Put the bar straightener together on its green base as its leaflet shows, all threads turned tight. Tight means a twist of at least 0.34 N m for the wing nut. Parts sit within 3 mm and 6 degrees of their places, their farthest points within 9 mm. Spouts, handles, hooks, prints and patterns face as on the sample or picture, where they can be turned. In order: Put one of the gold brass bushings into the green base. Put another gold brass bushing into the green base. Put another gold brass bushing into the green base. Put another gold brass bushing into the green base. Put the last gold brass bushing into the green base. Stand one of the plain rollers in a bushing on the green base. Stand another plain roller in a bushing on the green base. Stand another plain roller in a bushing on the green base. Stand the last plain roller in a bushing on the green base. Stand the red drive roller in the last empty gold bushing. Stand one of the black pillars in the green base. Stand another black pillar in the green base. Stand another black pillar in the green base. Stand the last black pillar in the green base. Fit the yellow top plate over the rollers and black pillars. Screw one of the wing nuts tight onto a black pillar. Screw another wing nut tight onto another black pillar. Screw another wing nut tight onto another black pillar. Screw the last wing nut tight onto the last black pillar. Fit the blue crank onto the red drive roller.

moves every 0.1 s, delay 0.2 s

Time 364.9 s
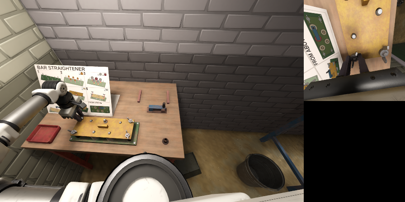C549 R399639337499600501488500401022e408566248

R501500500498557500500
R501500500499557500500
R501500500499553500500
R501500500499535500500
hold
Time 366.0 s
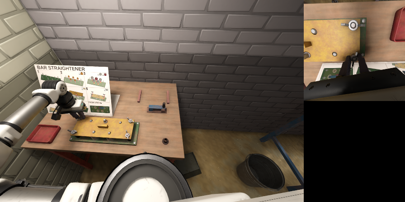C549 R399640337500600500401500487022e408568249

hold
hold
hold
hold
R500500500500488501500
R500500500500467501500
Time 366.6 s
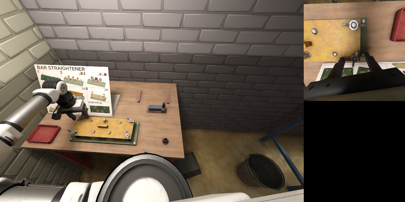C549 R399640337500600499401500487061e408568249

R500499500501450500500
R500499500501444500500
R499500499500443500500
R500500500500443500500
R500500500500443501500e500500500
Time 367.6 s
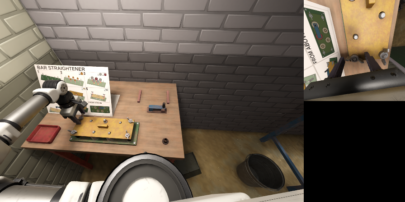C549 R399640337500600499516499401061e408566249

R500500500500443501500
R500500500501443500500
R500500500501443500500
R500500500500443500500
R500500500500443501500
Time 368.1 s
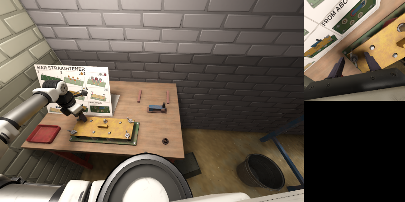C549 R399640337500600499592500460061e408563250

R500500500500443501500
R500500500500443501500
R500499500501443500500
R500500500501443500500
R500500499500443500500
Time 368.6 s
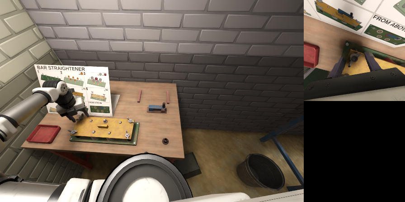C549 R399640337499600499583501556061e409559251

R500500500500443501500
R500500500500443501500
R500500500500443500500
R500500500500443500500
R500500500500443501500
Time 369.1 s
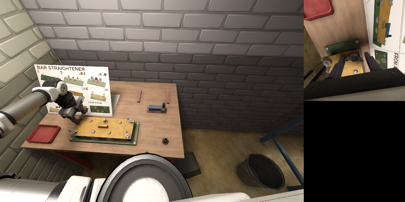C549 R399640337499600499497501600061e410554252

R500500500500444501500
R500500500501444500500
R500500500501443500500e503491503
R500500500500455500500
R500500500500476501500
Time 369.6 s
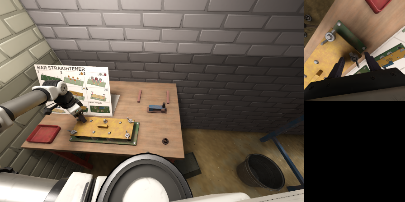C549 R399640337500600499415500552061e412548254

hold
hold
R500500500500501499460
R500500500500500499460
R500500500500500500460
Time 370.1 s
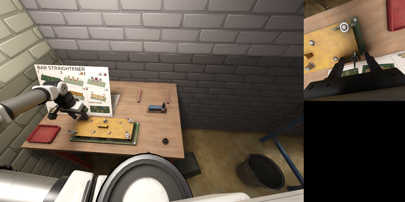C549 R399640337499600500401499513061e413546255

hold
R500500500500500500460
R500500500500500500460
hold
hold
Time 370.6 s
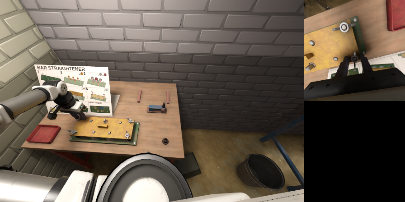C549 R399640337500600500401500513027e413546255

hold
hold
R501500500499520500500
R501500500499540500500
R501500500500551499500
R501500500500552499500
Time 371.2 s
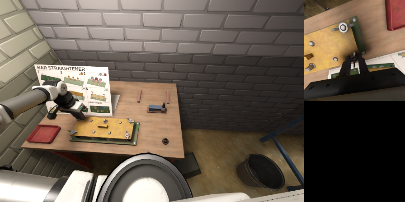C549 R399640337499600499402500522021e413547255

R501500500499552499500
R501500500499551499500
R501500500499551499500
R501500500499552499500
R501500500499552499500
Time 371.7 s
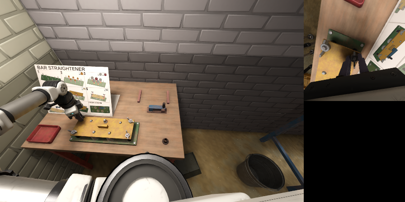C549 R399640337499600500455500590021e411552253

R501500500499551499500
R501500500499551499500e497512498
R501500500499548500500
R501500500499531500500
R501500500499513500500
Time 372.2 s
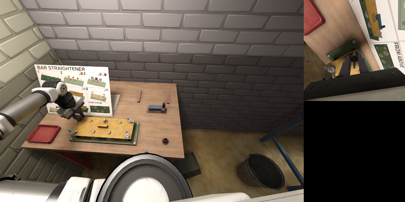C549 R399640337499600500542500591021e410556251

hold
hold
R501500500499520500500
R501500500499540500500
R501500500499551500500
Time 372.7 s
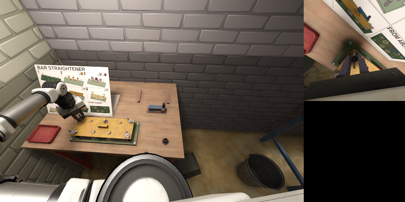C549 R399640337500600500567500574021e409559250

R501500500499552500500
R501500500498552500500
R501499500499552500500
R501499500499553500500
R501499500499549500500
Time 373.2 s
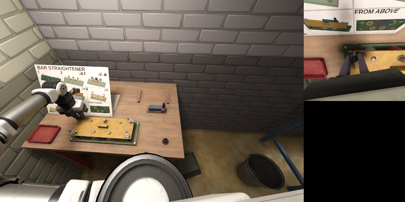C549 R399640337500600499600500495021e409562250

R501499500499532500500
hold
R501499500500503500500
hold
hold
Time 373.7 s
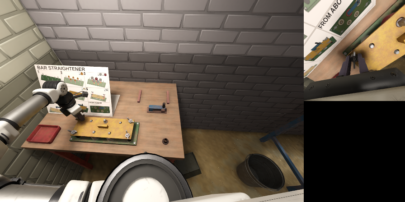C549 R399640337499600499582500443021e408563249

R501499500500520500500
R501499500499540499500
R501499500499551499500
R501499500499552499500
R501499500499552499500
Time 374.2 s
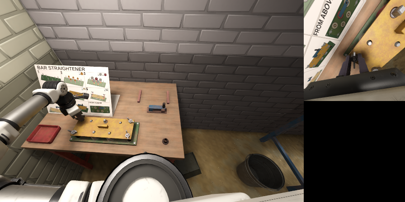C549 R399640337499600500564500423021e408564249

R501499500499552499500
R501499500499553499500
R501499500499550500500
R501499500499532500500
R500499500499513500500
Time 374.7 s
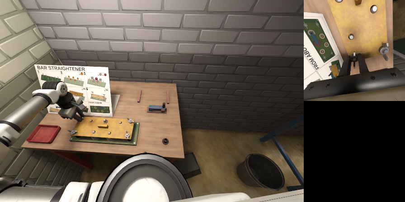C549 R399640337500600500478500402021e408566248

hold
hold
R501499500499517500500
R501499500499535500500
R501499500499544500500
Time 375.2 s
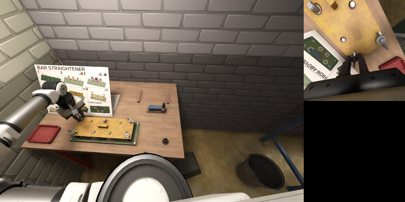C549 R399640337500600500451500413021e408567248

R501499500498544500500
R500499500498541500500
R501499501499538500500e499512502
R500498501500529500500e499521497
R500498501500515500500
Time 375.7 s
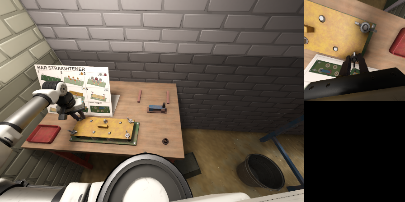C549 R399640337500600499407500462021e408568249

hold
hold
R501498500500500500539
hold
hold
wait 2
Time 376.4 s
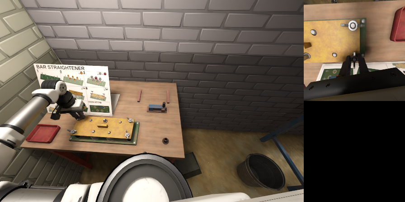C549 R399639337500600499401500488021e407572248

R500500500
hold
hold
R500500500500496500500
R500500500500478500500
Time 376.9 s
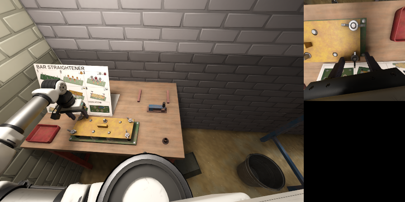C549 R399638337500600499401500488060e407572248

R500500500500457501500
R500500500500446501500
R500500500500443500500
R499500500501443500500
R499500500501443501500
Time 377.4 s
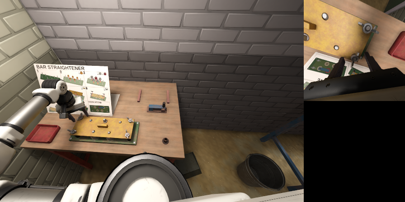C549 R399638337499600499418499442060e407571248

R500500500500443501500
R500500500500443500500
R500500500501443500500e500500500
R500500500501443500500
R500500500500443500500
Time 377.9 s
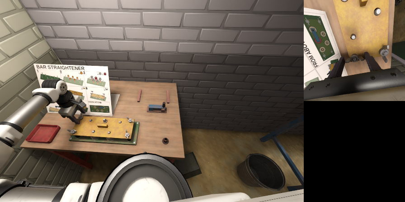C549 R399639337499600499505499400060e407569249

R500500500500443500500
R500501500500443501500
R500500500500443501500
R500500500501443501500
R500500500501443500500e500499499
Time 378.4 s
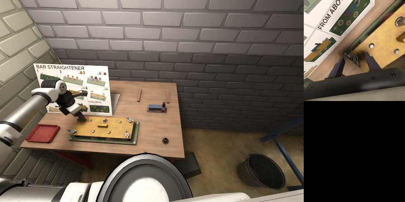C549 R399638337500600499587500450060e408568249

R500500500501443500500
R500500500500443500500
R500500500500443501500
R500500500500443501500
R500500500500443500500
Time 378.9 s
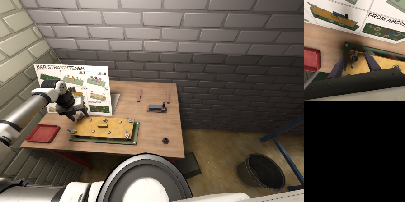C549 R399639337500600499588501547060e408566249

R500500500501443500500e500499500
R500500500501443501500
R501501500500443501500
R500500500500443500500
R500500500500443500500
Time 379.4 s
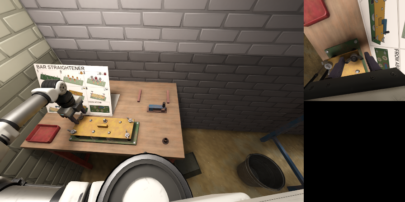C549 R399639337500600500508500600060e408565249

R500500500500443500500
R500500500500443501500
R500500500500443501500
R500500500501446500500e501495499
R500500500501465500500
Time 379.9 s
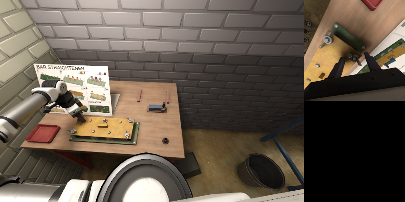C549 R399639337500600499420500560060e409561250

R500500500500486500500
R500500500
R500500500500500500460
R500500500500500500460
R500500500500500500460
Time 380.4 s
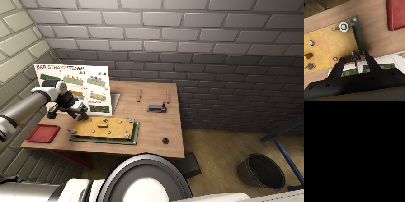C549 R399639337500600499401500513060e409559250

hold
R500500500500500500460
R500500500500500500462
hold
hold
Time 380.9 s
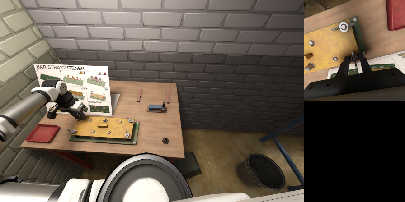C549 R399639337500600499401500513024e409559250

hold
hold
R501500500500523500500
R501500500500545500500
R500500500500557499500
R500500500499558499500
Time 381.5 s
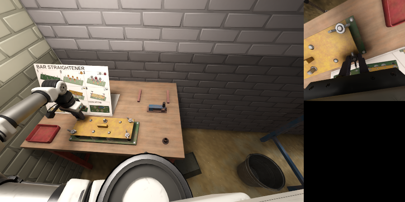C549 R399639337499600499405500532022e409560250

R500500500499558499500
R500500500499554499500
R500500500499535499500
R500500500499515500500
hold
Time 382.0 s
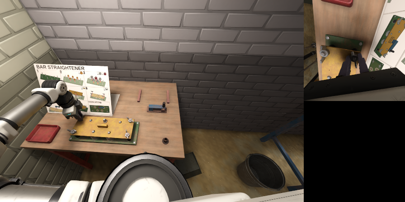C549 R399639337499600500473500596022e408562249

hold
R500500500499522500500e499507500
R500500500499544499500
R500500500499556499500
R500500500499557500500
